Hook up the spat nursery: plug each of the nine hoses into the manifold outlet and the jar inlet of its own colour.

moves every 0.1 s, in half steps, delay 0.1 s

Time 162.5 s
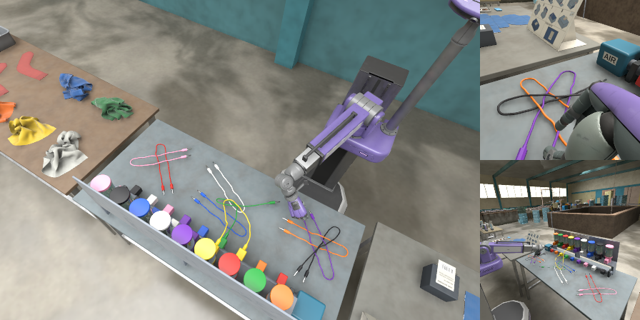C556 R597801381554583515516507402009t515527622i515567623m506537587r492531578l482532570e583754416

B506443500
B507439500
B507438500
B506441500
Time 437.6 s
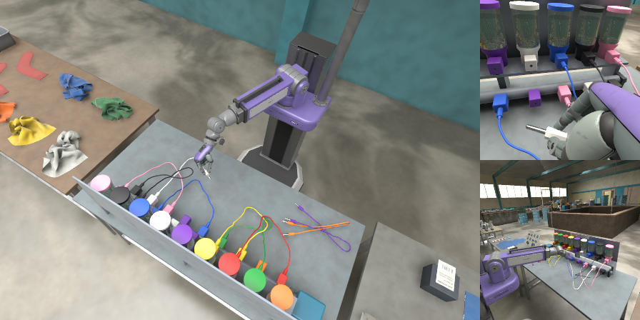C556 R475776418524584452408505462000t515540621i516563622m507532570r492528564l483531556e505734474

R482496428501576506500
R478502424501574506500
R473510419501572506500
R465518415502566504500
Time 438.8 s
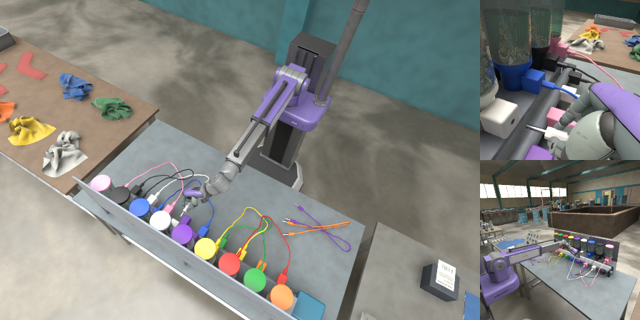C556 R455788375474586456413500550000t515540621i516563622m507532570r492528564l483531556e506743409

Rt504511495i502488497l501500500
R500498502t501511496
Rt500510496l500500501
hold
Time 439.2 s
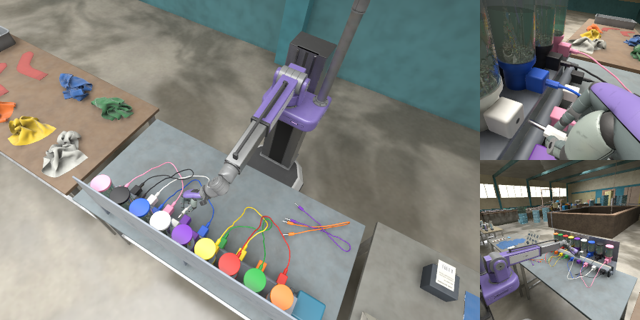C556 R454789374474586456413500550000t518539621i516564622m507532569r493528564l484531555e506745407

Rt501513495i502486497
hold
R500496504
Rt501516495i502484496
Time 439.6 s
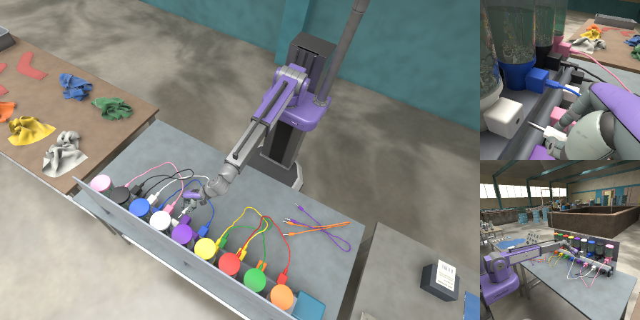C556 R454789374474586455413500550000t518538622i516563622m507532569r492528564l483531556e505745407

R498496504
Rt501518493
R500498504
hold
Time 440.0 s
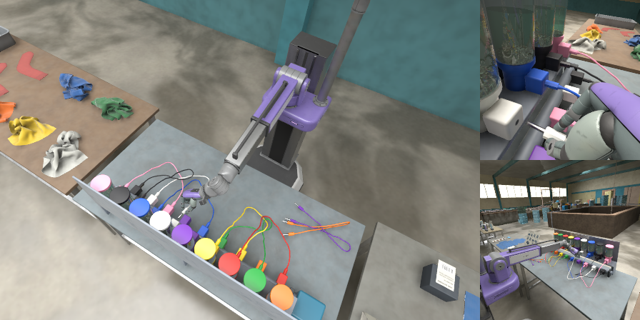C556 R454789374474586455413500550000t517537623i516562622m507532569r492528564l483531556e505744407

R500498502
R500498496
R499498492502500498500
R497498490504500498500
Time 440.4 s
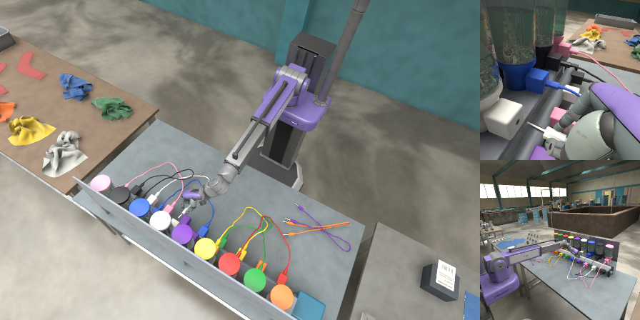C556 R454789373474586456413500550000t517537623i516562622m507532569r492528564l483531556e505745407

R495498490504500498500
R495498490502500498500
R495496492
R495496492
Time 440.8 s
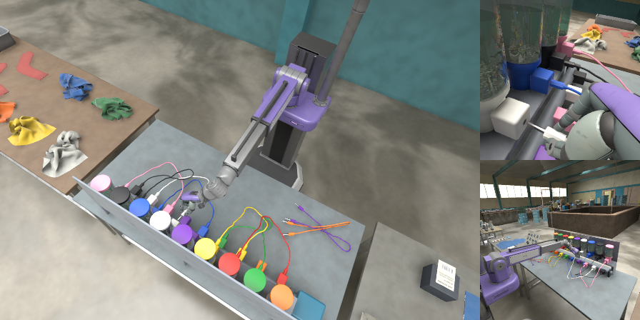C556 R453789371476587458413500550000t517537623i516562622m507532569r492528564l483531556e504744403

R495498494
R494498498498500502500
R494498500496500502500
R494498501496500502500
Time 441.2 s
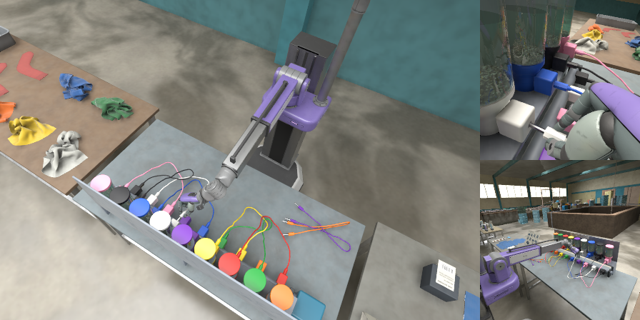C556 R452789370475587457413500550000t517537623i516562622m507532569r492528564l483531556e503744402

R494498500496500502500
hold
hold
hold
R498496500500502500500t502520491i502485496
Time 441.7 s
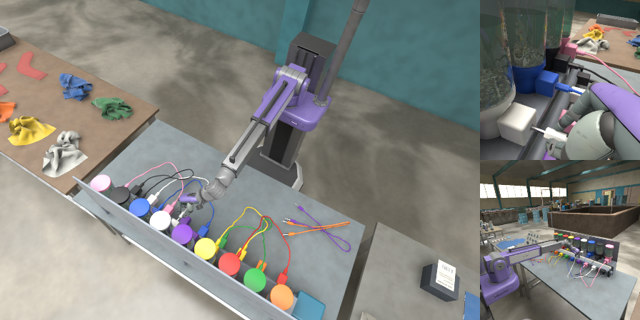C556 R451789369475586455413500550000t516538623i516562622m507532569r492528564l483531556e502745402

R496496496500504500500t503522490i503483495
R497496492500510500500
R497496488500514500500
R495498486500514500500t505524488i503476492r499501499
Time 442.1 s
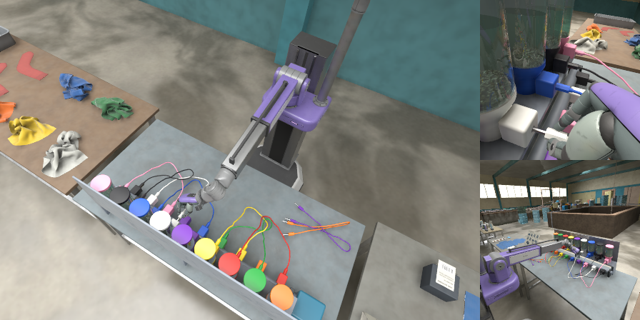C556 R450789368473586456415500552000t514539622i516563622m507532569r492528564l483531556e502745400

R495498486498514502500t507527486i505471489m500500501
R497500486498512502500t509530483i506467487
R499500488500510500500t509534480i507464484
R497498494500502500500t510537476i508461481
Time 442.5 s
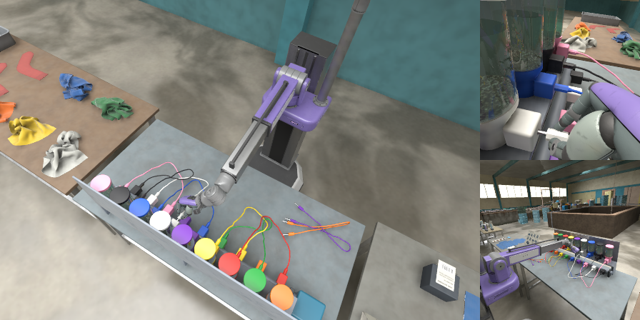C556 R450789366469585459420500560000t513540622i516563622m507532570r492529564l483531556e502745394

R496498498500494500500t511538475i509458479
R498500504500486500500
R499500508500484500500
R499498508498488500500
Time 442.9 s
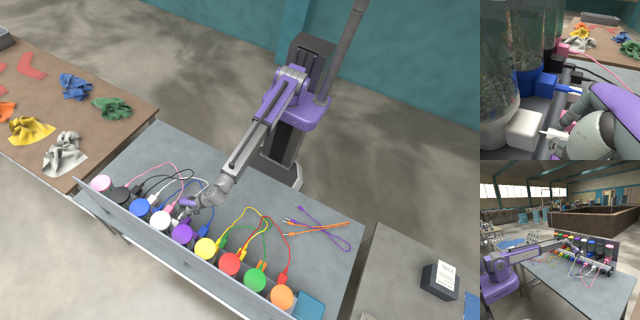C556 R450789366470586459419500559000t513540621i516563622m507532570r492529564l483531556e502745395

Rt509536478i508462482m500500499r500500499
R500496504500498500500t508529484i506469488r500500498l501500500
Rt506521490i503478493l501500499
Rt506519492i503481495
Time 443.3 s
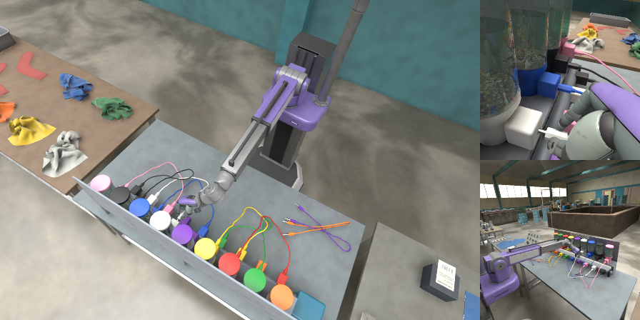C556 R450789366472586457416500554000t515540622i516563622m507532570r492529564l483531556e502745398

Rt505514495i502487497
R500498504498500500500t505510496i501491498l500500501
Rt503509497i500495499
Rt502507497i500497499m500500502r500501501l501500503
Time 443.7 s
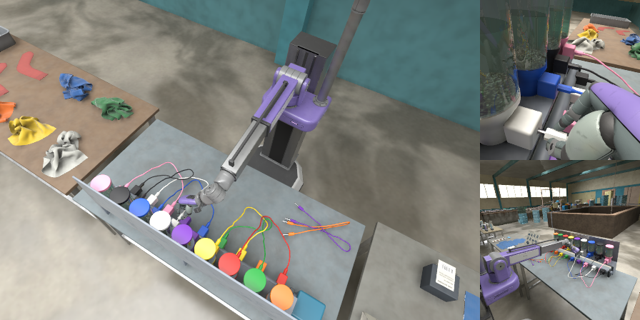C556 R450789367472586456416500554000t515538623i516562622m507532569r492529563l483531555e502745398

R501500508t502507498i500498500m500501504r499501502l501500504
R505500514t502506498i500498500m500501506r499501504l501500506
R506500521500498500500m500501505r499500503
R508502525498494502500t499506498m500501504r500500502l500500504
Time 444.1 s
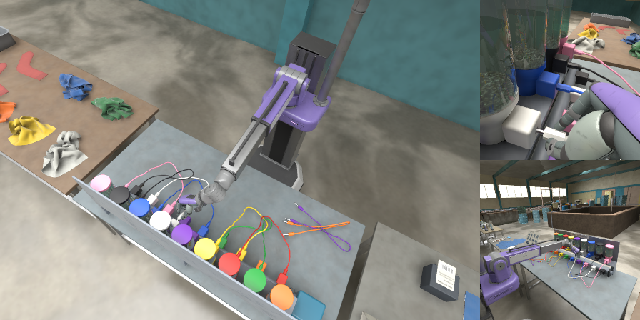C556 R450789367472585456416500554000t517537623i516564622m507533573r492530566l483531558e502745399

R506502525496494502500r500500501l500500503
R506502523496494502500i500498500m500500502r500500501l501500503
R503502516496496502500t498505498i500499500m500500502r500500501l501500503
R501500510t498505498m500500503r500500501
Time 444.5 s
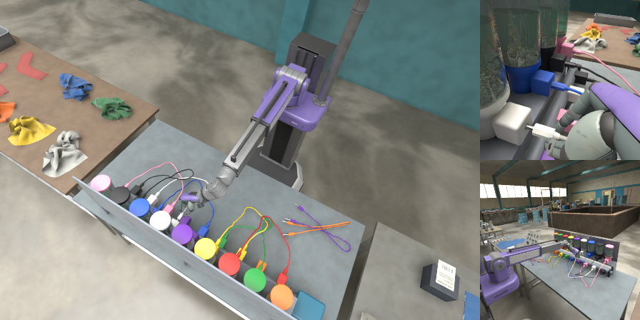C556 R452789371473584453414500551000t517537623i516563622m507534577r492530570l483531562e504746405

R500500506498500502500t499505499i500499500r500500501l500501503
Rt499505499m500501503r500500501
hold
Rr499500501l501500502
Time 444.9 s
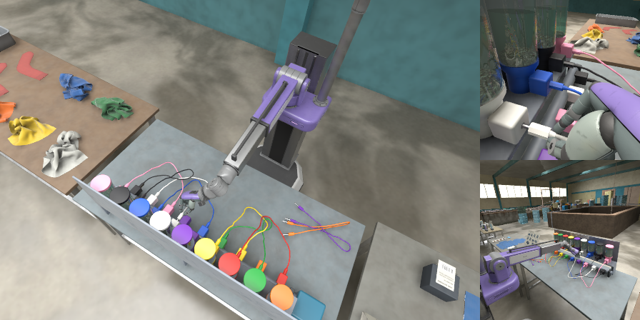C556 R452790372472583452413500550000t516539622i516562622m507534579r492530572l482531565e504747406

Rm500500502
Rm500500502
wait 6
Rl500501501
Rm500500501
hold
R498498502t500509497i501495499r500501500l501500501
R496498498t501518492i502486496m500500499r500500498l501500499
R495498494502498498500t503528486i504477491m500499496r500499496l502500497
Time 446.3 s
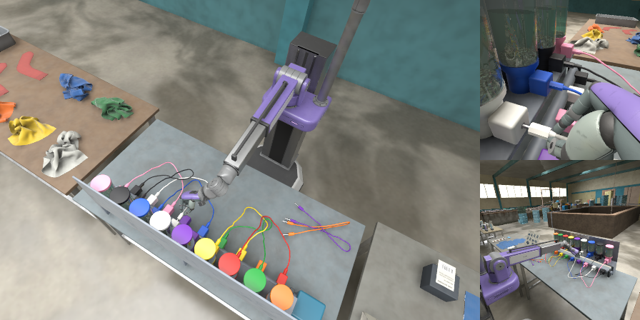C556 R452790372472583452413500550000t516540622i516559622m507535582r491530574l482531567e504747406

R495498490t504531483i505474489l502500496
R495498488m500499496r500499496l502500496
R497500484m500499496r500499496l501500496
R498500480m500499496r500499496l501500496
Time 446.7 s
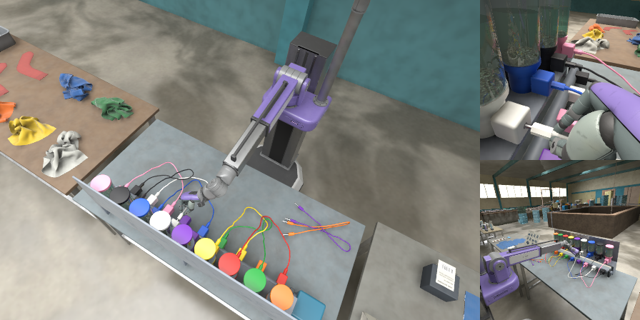C556 R452790371473584453413500550000t514542621i516559622m506535579r492529570l483531562e503746405

R496502478m501499496r500499496l500500497
R496502478m501499496r500500496l500500498
R496502476
R496502480t506528485m500499496r500500497
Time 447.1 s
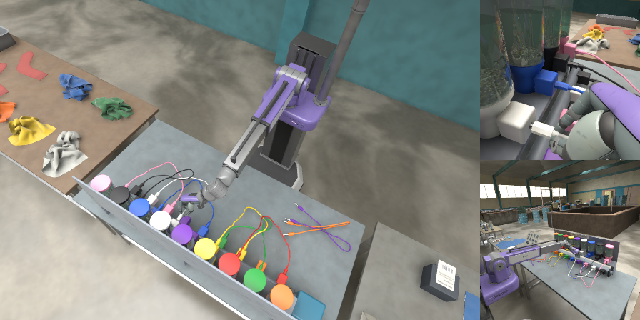C556 R451790369473584453413500550000t513543621i516560622m507535577r492528566l483531557e503747403

R492500481
R489500483
R489500483m500499497r500501498l501500500
R490498479
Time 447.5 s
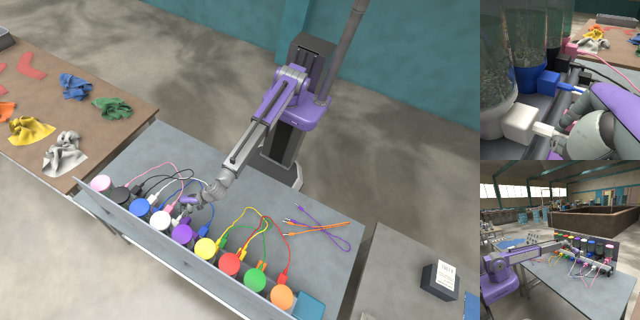C556 R451790368473584453414500550000t513543621i516560622m507535574r492528565l483531557e502747401

R490498477
R492500477m500499498
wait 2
R495502492500498500500t507526486i505473489m500499499
R493500487498496502500t505515492i503482494m500500502r500500503l501499504
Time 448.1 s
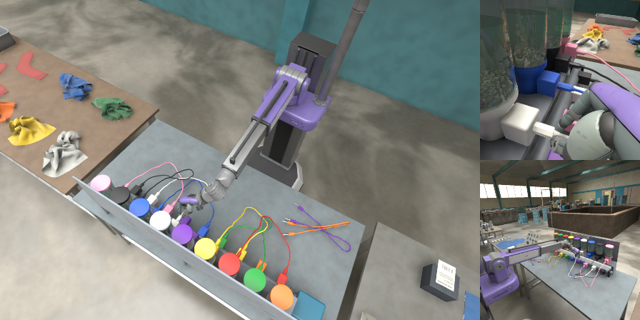C556 R451789368473584454414500551000t512544621i516561622m506534572r492529564l483531556e502746401

R495500492t503496499i500497499m500501509r499502510l500500509
R498496502t503485501i499506501m500502513r499501508l500500511
R503488512t503484501i499507501r499501505l499502510
R508478523500500500500t501487501i499507501m500502506r500501503
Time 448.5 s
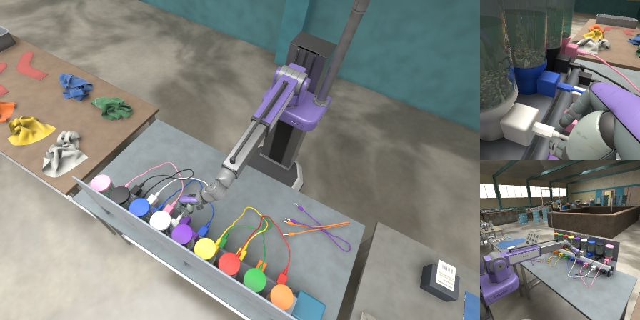C556 R451789368473584453413500550000t514539621i516562622m507535580r492530573l483531564e503746402

R511466539500504500500t500495500i500503500m500501503r500501503
R512458551500510498500t499500500i500501500
R508464571502524496500t500501500i500499500l500500502
R505478589504538496500
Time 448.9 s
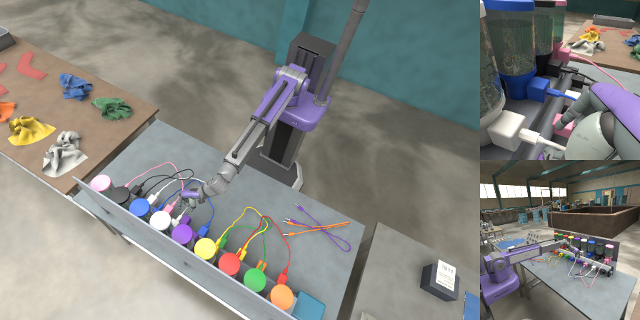C556 R452784374472584453415500552010t515527622i515568623m507536586r491531578l482532569e505741407

R499494606504550494500
R494508616503558492500
R492520622503562492500
R492526624503562492500
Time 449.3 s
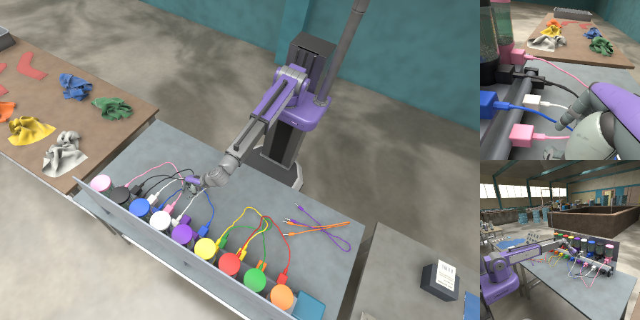C556 R453782394463586465434502575009t515528622i515567623m506536586r491531578l482532570e505738414

R492530624503562490500
R492532624501564490500
R490534624501564490500
R490536622501562492500
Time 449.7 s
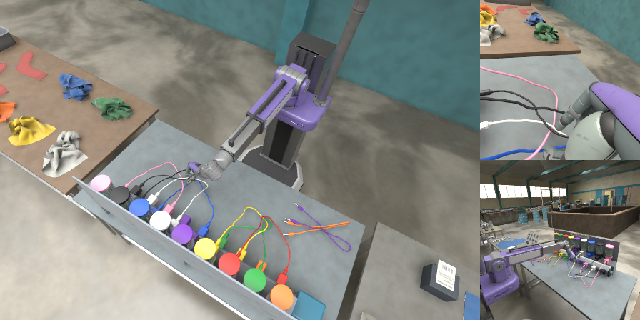C556 R451788419457589483471505596009t515528622i515567623m506536586r491531578l482532570e499741422

R490536622499562492500
R490536622499562492500
R491534612499556492500
R492532600499550492500
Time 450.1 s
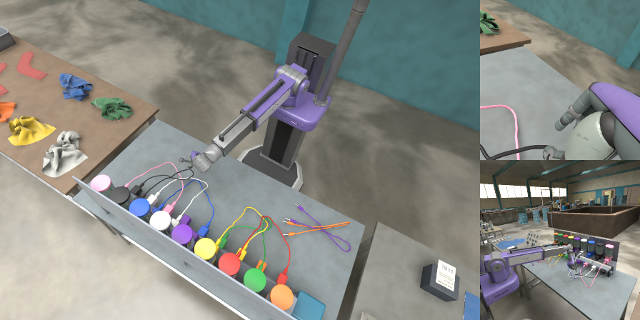C556 R449795443458591499513507599009t515528622i515567623m507536586r491531578l482532570e487746434

R494524574499538494500
R496514550498526496500
R500506524
R499502510500504500500
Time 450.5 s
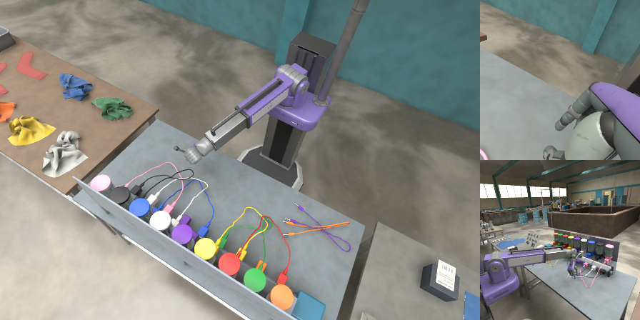C556 R449801459463593509539507592009t515528622i515567623m507536586r491531578l482532570e478750444

R500500502
hold
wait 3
R502500500
hold
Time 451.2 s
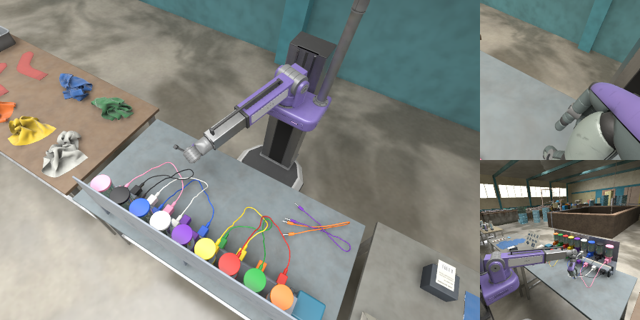C556 R448801460463593509541507591009t515528622i515567623m506536586r491531578l482532570e477750445

hold
hold
B500502500
B499506500
B499512500
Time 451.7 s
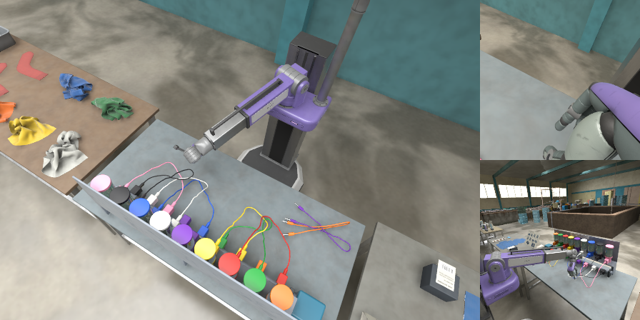C556 R449801460463593509541507591009t515528622i515567623m506536586r491531578l482532570e478750444

B499519500
B499526500
B499532500
B498538500
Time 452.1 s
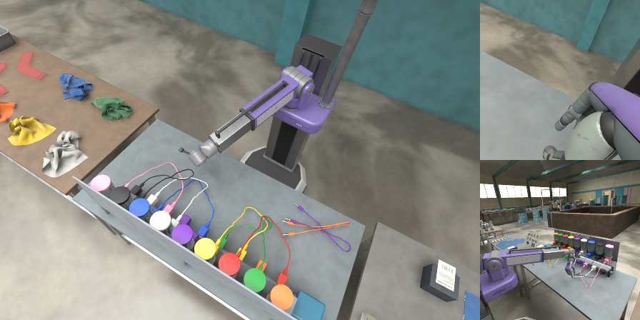C556 R457801455463593509541507591009t515528622i515567623m507536586r491531578l482532570e484750441

B498543500
B497548500
B497553501
B497558501
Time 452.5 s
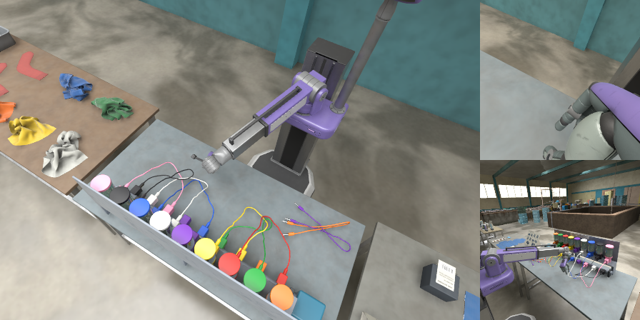C556 R474801446463593509541507591009t515528622i515567623m506536586r491531578l482532570e500750432

B497562500
B497566500
B497568500
B497570500
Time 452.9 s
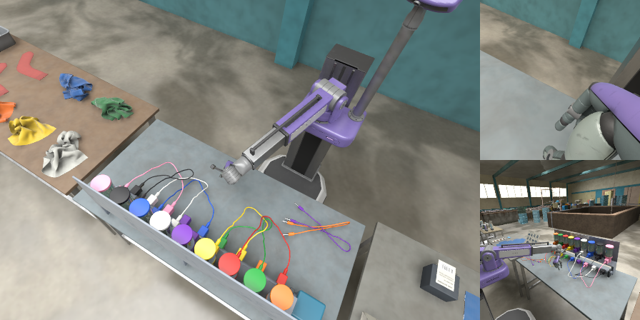C556 R498801432463593509541507591009t515528622i515567623m506536586r491531578l482532570e523750419

B496572500
B496573501
B496573501
B497573500
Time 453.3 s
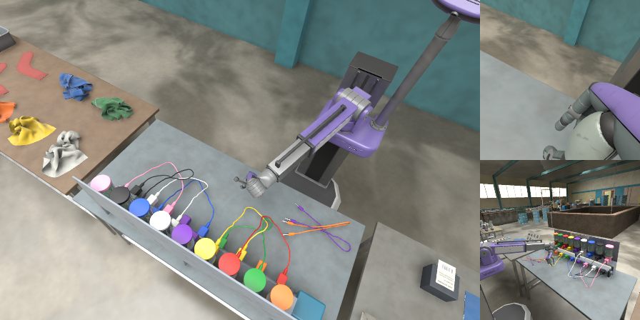C556 R525801416463593509540507591009t515528622i515567623m507536586r491531578l482532570e551750403

B497573500
B497571500
B496571500
B496567500
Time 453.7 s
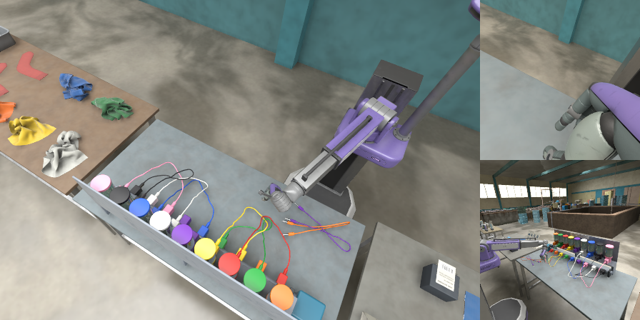C556 R552801401463593509540507591009t515528622i515567623m507536586r491531578l482532570e578750388

B497563501
B497560501
B497556500
B498552500
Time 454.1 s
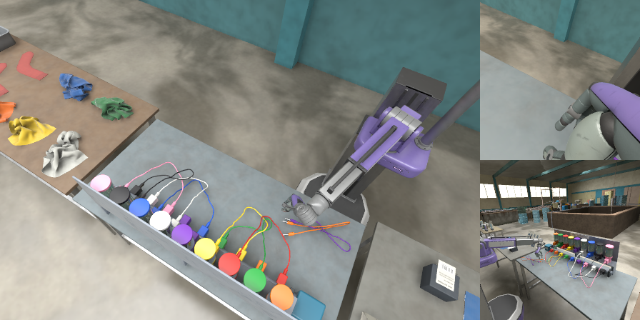C556 R576801387463592509540507591009t515528622i515567623m506536586r491531578l482532570e603750374

B498547500
B498542500
B498535500
B498529500
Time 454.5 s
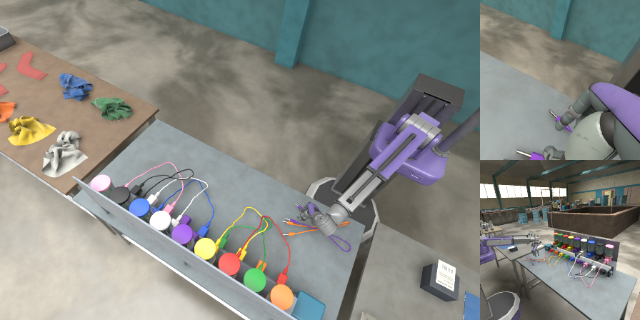C556 R593801378463592509540507591009t515528622i515567623m507536586r491531578l482532570e621750364

B499524500
B499517500
B500510500
hold
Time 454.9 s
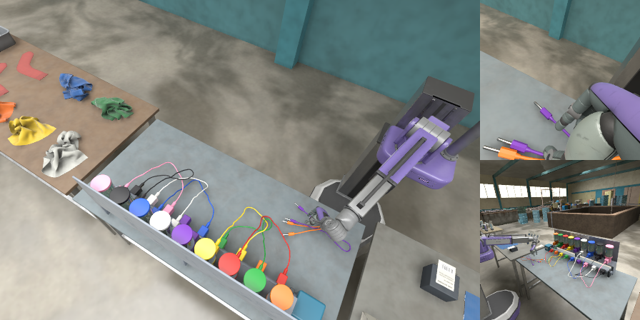C556 R602801373463592509540507591009t515528622i515567623m506536586r491531578l482532570e630750359

hold
hold
hold
R500498502
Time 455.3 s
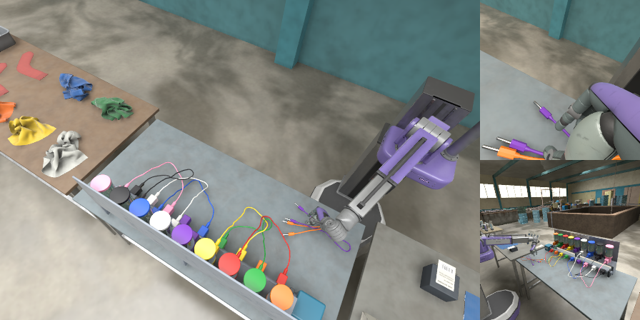C556 R601801373463593509540507591009t515528622i515567623m506536586r491531578l482532570e630750358

R491500507
R479500512
R462506521500498502500
R448512528
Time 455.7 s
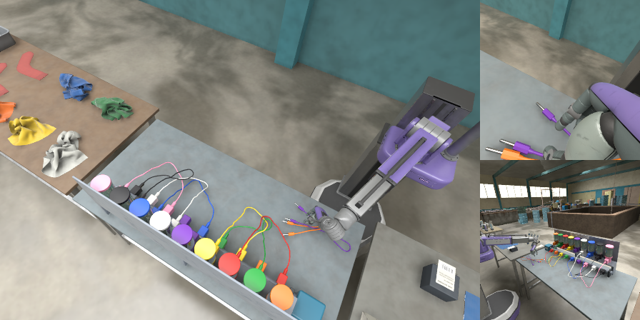C556 R599801375463593509540507591009t515528622i515567623m506536586r491531578l482532570e629750359

R439526533502498504500
R437540533
R441556531502498504500
R450564528
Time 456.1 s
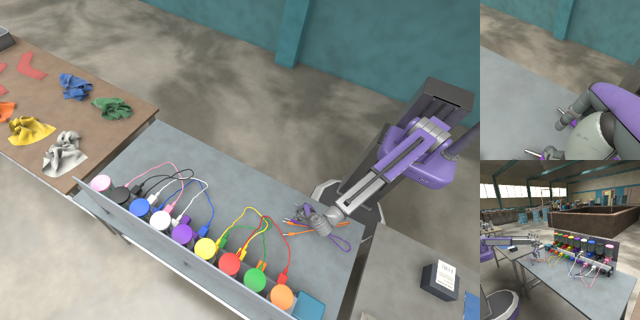C556 R587808381461592510539507592009t515528622i515567623m506536586r491531578l482532570e619755363

R462562523500498502500
R475558516
R489544509500498502500
R502532504
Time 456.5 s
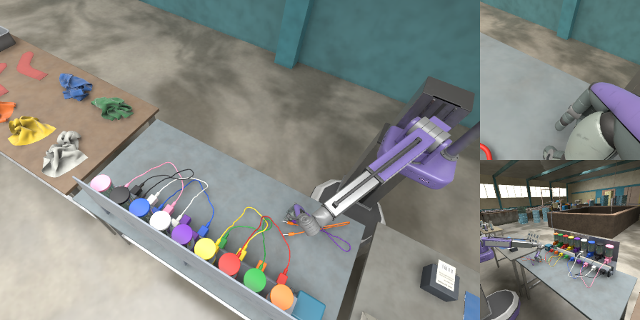C556 R579820385460591509538507592009t515528622i515567623m507536586r491531578l482532570e612766367

R510520501
R514512501
R516504503
R517500507
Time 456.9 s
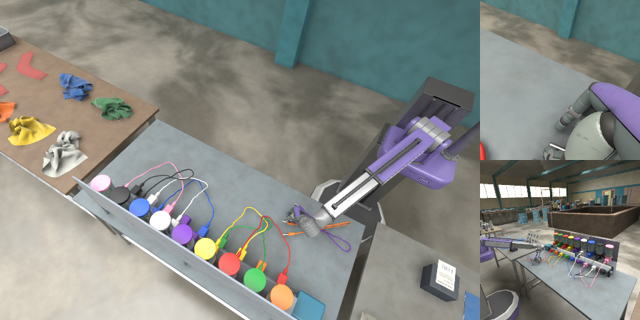C556 R581824385460591509537507592009t515528622i515567623m507536586r491531578l482532570e614771367

R515500511i500501500
R513500513
R511498509i500502500
R512498505i499503500
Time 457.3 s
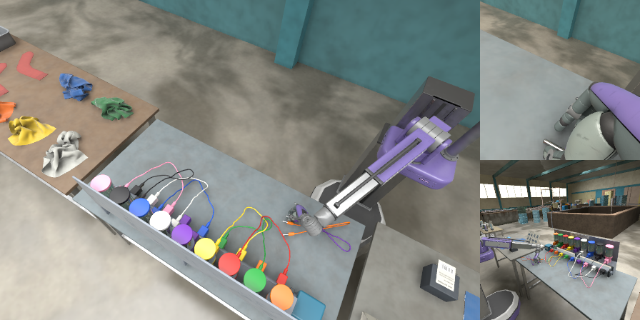C556 R584824387460591509537507592008t515528622i516566623m506536586r491531578l482532570e616771369

R512500497
R513500493
R515500489
R515500489
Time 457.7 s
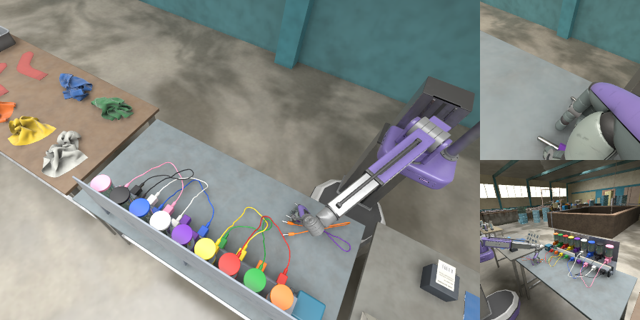C556 R586824386460591509537507592009t515528622i515568623m507536586r491531578l482532570e619771368

R517500489
R517500491
R517502491
R515502493
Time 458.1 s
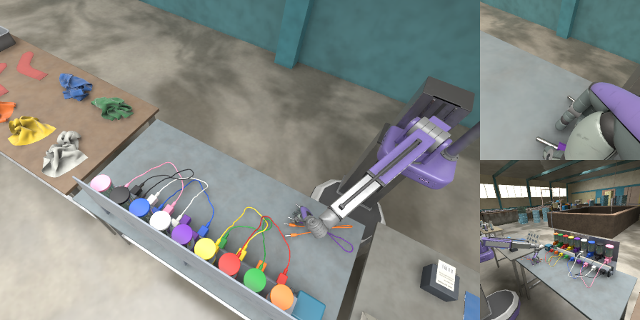C556 R589824384460591509537507592009t515528622i515568623m507536586r491531578l482532570e621771367

R512502495
Rt499500501
R504502498
hold
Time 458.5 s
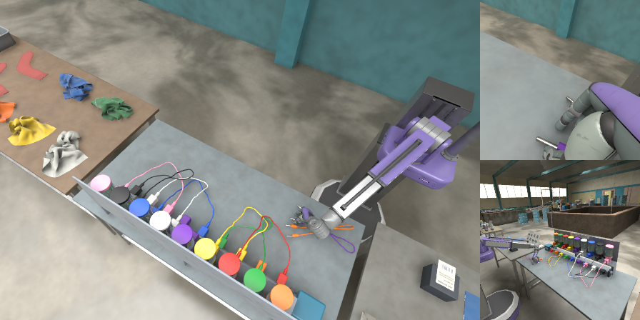C556 R591824383460591510538507592009t515527622i515567623m507536586r491531578l482532570e623771366

hold
Ri500501500
Ri500499500
Rt499501499
Rt500502499
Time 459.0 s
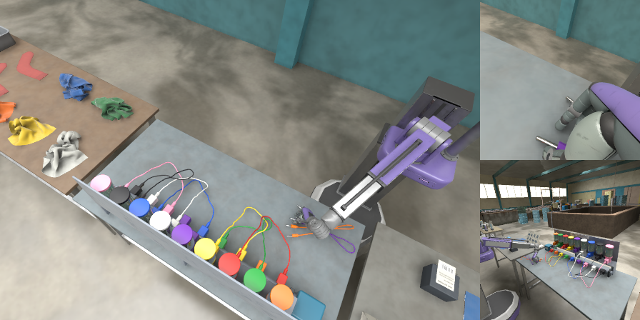C556 R591824383460591510538507592009t515527623i515567623m507536586r491531578l482532570e623771366

R500500498500500502500i500498500
R499500494i500497500
R497500494500500500500t500499500
R497500494i501496499
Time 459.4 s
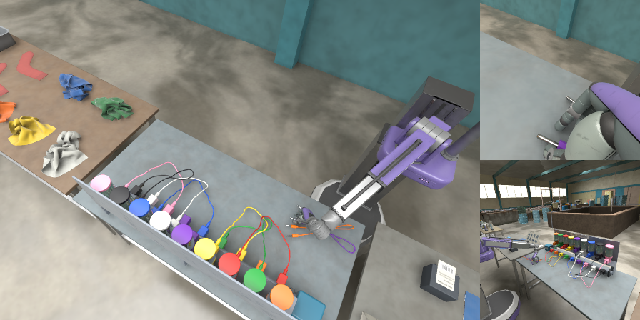C556 R591824383459591510538507592007t515529622i515566623m507536586r491531578l482532570e624771365

R498500496i501495499
R500500496i500499500
Ri499503500
Ri499502500
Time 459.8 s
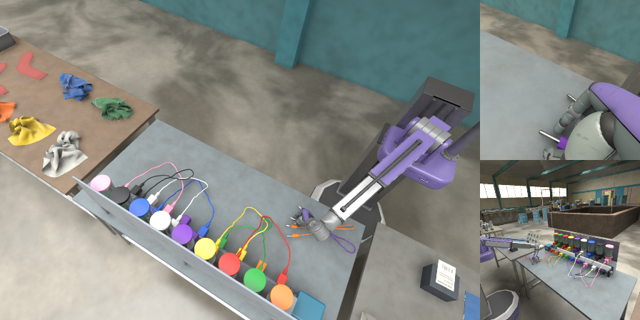C556 R591825382460591510538507592005t515529622i516561622m507536586r491531578l482532570e623771364

Ri500499500
R500500502500500502500i500499500
Ri500501500
Ri500499500
